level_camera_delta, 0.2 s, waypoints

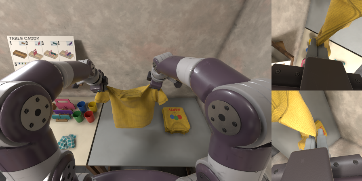R 97 418 468, 0 88 47, 29 -45 85, 7. L -168 434 471, 7 86 50, 12 49 -86, 5. Base. Camera 1664, 0 69 72, 100 0 0

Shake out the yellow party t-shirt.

R504504498500485491498 L498492500498504508495 B501500500
